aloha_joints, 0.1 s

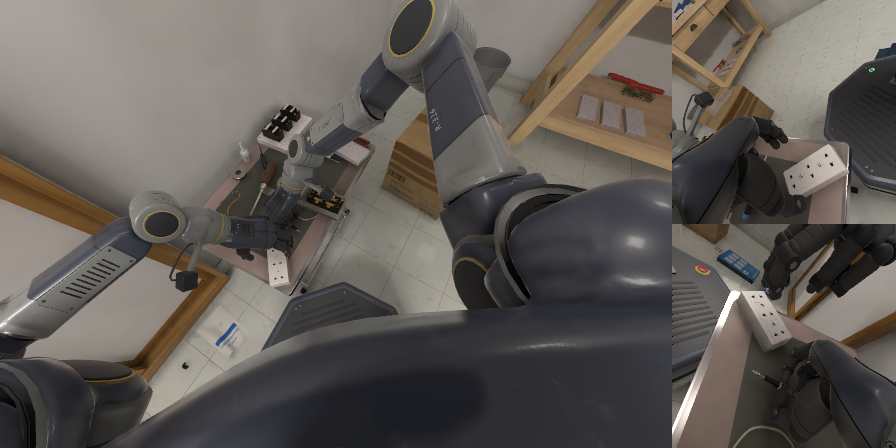R joints 3 98 -144 76 -1 37 73, 408 26 483, 0 0 -100, -43 90 0, 0, tips 18 35 106, 22 55 108, 7 45 63, -10 43 56, -22 42 51. L joints 61 67 -99 120 88 -64 -40, 305 82 567, 0 0 -100, 10 99 0, 72, tips 15 -3 124, 24 -90 125, 6 -90 125, -10 -40 66, -21 -39 60. Torso joints 243. Camera 92 -18 1083, 42 -14 -90, -31 -95 0
[1.061, 1.162, -1.736, 2.091, 1.539, -1.124, -0.705, 0.75, 0.015, -0.003, 0.124, 0.024, -0.090, 0.125, 0.006, -0.090, 0.125, -0.010, -0.040, 0.066, -0.021, -0.039, 0.060, 0.056, 1.714, -2.518, 1.328, -0.017, 0.653, 1.267, 0.00, 0.018, 0.035, 0.106, 0.022, 0.055, 0.108, 0.007, 0.045, 0.063, -0.010, 0.043, 0.056, -0.022, 0.042, 0.051, 0.243]

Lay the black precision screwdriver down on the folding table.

[1.065, 1.155, -1.748, 2.084, 1.533, -1.118, -0.713, 0.75, 0.015, -0.003, 0.124, 0.024, -0.090, 0.125, 0.006, -0.090, 0.125, -0.010, -0.040, 0.066, -0.021, -0.039, 0.060, 0.059, 1.711, -2.516, 1.330, -0.021, 0.647, 1.264, 0.00, 0.020, 0.045, 0.102, 0.021, 0.045, 0.102, 0.007, 0.045, 0.063, -0.011, 0.043, 0.056, -0.022, 0.042, 0.050, 0.242]
